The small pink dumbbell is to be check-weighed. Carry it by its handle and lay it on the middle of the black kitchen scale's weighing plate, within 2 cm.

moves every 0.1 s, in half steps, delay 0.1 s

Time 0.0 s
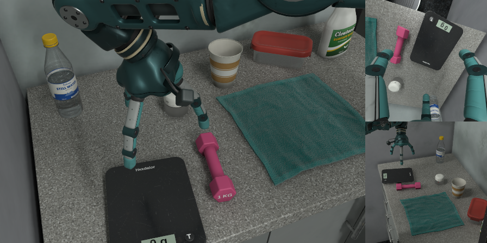C543 R487608363500600500400500490148t500416653i573542653m427542653e528530337

hold
R500502500500502500500t500506500i495497500m505497500
R501504502501506502500t500512500i490494500m510494500
R501510504501514504500t500511500i490494500m510494500
R501514508502522506500t500509500i491495500m509495500
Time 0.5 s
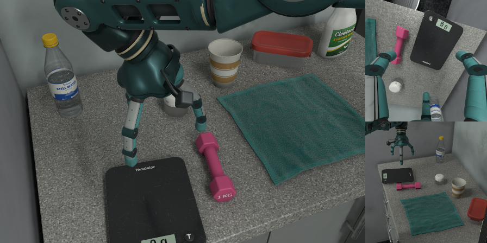C543 R487609363499600501400499496130t500427653i563537653m437537653e528530337

R504520509502528506500t500506500i491495500m509495500
R504524509502532506500t500505500i491495500m509495500
R502524512500536506500t500505500i491495500m509495500
R502524512501538508500t500507500i491495500m509495500
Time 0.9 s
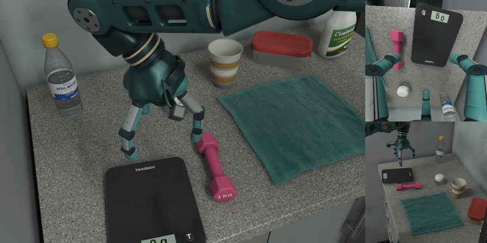C543 R488614365495600503402494520109t500434653i553530653m447530653e530534340

R504524509502536506500t500508500i490494500m510494500
R504520511502536506500t500508500i490494500m510494500
R504522509501536504500t500508500i490494500m510494500
R504518509501536504500t500508500i490494500m510494500
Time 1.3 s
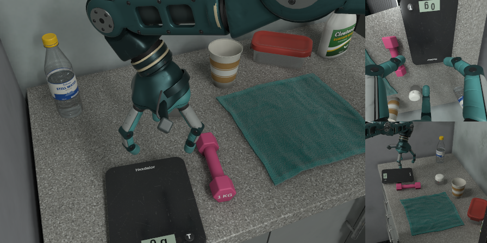C543 R489618368492599507412490546084t500444653i541524653m459524653e532536343

R505520509499536503500t500508500i495497500m505497500
R506516510499538503500t500510500i495497500m505497500
R507518508498538501500t500512500i496498500m504498500
R505514509500536500500t500503499i494497498m506497498
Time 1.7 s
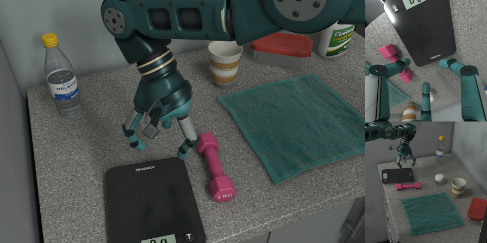C543 R490622370493599508429489569065t500457653i534520653m466520653e535540346

R507516508500536500500t500513497i481489494m519489494
R507516508498536501500t500502500i499499500m501499500e514526509
R507514508498538501500t500511498i492496498m508496498e516536509
R507514508497538499500t500498501i509505502m491505502e520528507
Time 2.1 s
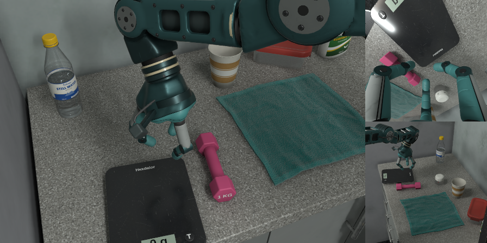C543 R492626372496599509451490586046t500465652i525515651m475515651e538546347

R508512510497536499500e520528507
R510512509497536499500e521536505
R511512506497536499500e523538504
R511510506497536499500
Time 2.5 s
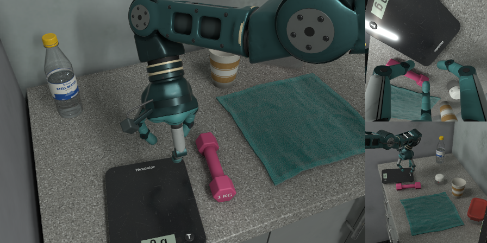C543 R494629373499600508477492597057t500463652i532518652m468518652e542553349

R511508506498536501500
R513508506498538501500
R515508505497538499500
R516508507497536499500
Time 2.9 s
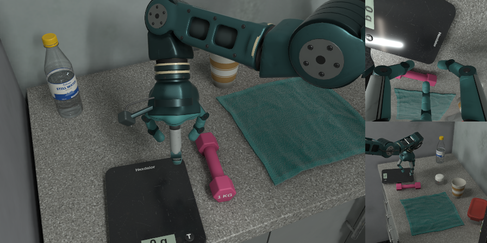C543 R496630374502600506501494600058t500463652i532518652m468518652e547561349

R517508504498536501500
R519508504498538501500
R519506504500538500500
R519504504500536500500
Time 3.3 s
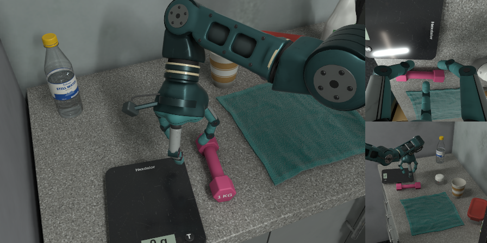C543 R501632375503600504533495594058t500463652i532518652m468518652e555571347

R518504502499536503500
R518506502499536503500
R520506501500536500500
R520504501500538500500
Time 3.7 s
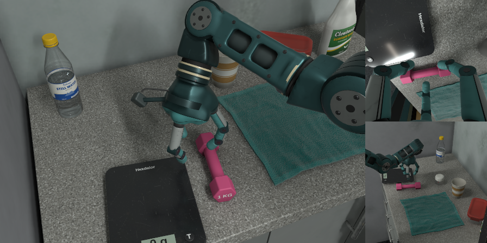C543 R505633376504600503557496582058t500463652i532518652m468518652e562579344

R522504500499538503500
R522504500499536503500
R522504500501536502500
R522504500501536502500
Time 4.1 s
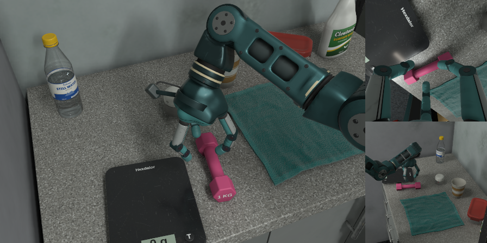C543 R509634376502600501578497562058t500463652i532518652m468518652e569585340

R522504500501538502500
R522502500499538503500
R522502500499534503500
R520504501500532500500
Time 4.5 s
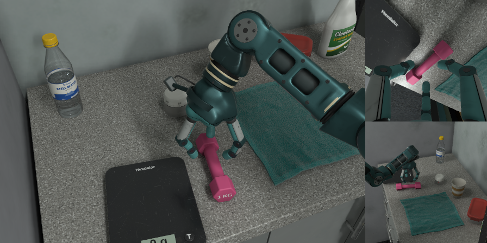C543 R514634376501600500593499538058t500463652i532518652m468518652e575591336

R517504500500528500500
R513502499501522502500
R508500499501516502500
R506500500500510500500
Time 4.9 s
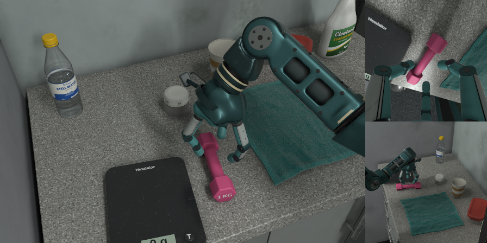C543 R517635376500600500598500521058t500463652i532518652m468518652e578593333

hold
hold
R500502500500500500500
R502512499
R504522499
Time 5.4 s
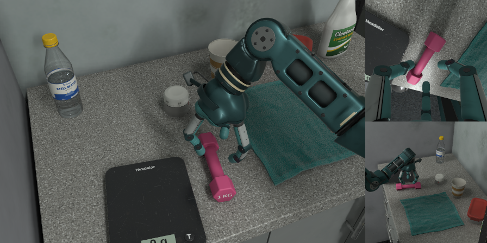C543 R517635376500600500598500519058t500463652i532518652m468518652e579594333

R503538497500502500500
R501550497
R500550500
R500542500t500502500i499499500m501499500
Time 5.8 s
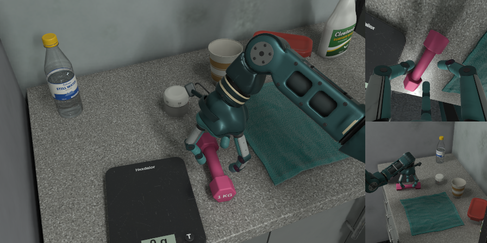C543 R518644375500600500598500518058t500463652i532518652m468518652e580595331

R500528500t500508500i494496500m506496500
R500518500t500512500i491495500m509495500
R500508500t500512500i491495500m509495500
R500504500t500510500i491495500m509495500
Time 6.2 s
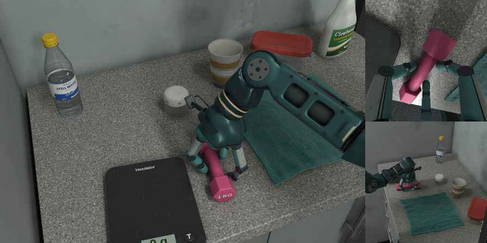C543 R518650376500600500598500518045t500470652i527516652m473516652e581595331

Rt500501500i499500500m501500500
Rt500503498i497498498m503498498
Rt500507496i492495495m508495495
Rt500511495i488493494m512493494
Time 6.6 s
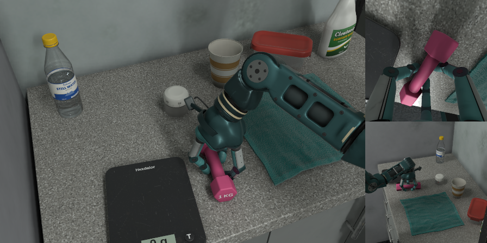C543 R518650376500600500598500518031t500476652i520512651m480512651e581595331

hold
Rt500512496i490494496m511494496
hold
Rm510494495
Rt500512495i490494495
hold
hold
R500496500
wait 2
R500486500
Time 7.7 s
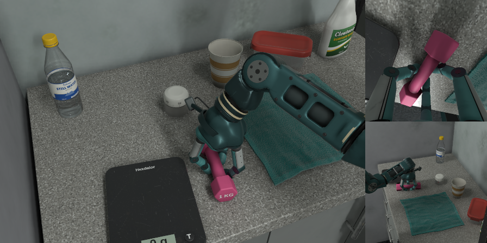C543 R518650376500600500598500518023t500478652i516509650m484509650e581595331

R499474498
R492454497
R489440494
R486436492
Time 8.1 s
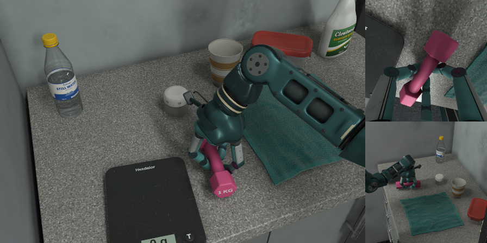C543 R517645375500600500598500518024t500478652i516509650m484509650e580595331

R486450491
R489472494
hold
hold
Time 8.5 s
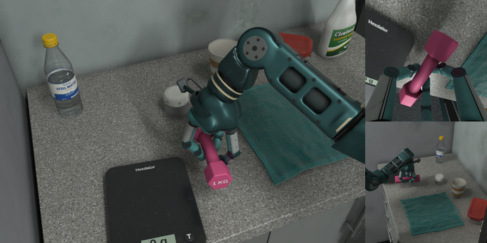C543 R514637374501600500598499518024t500478652i516509650m484509650e578594332

hold
hold
hold
R504494499
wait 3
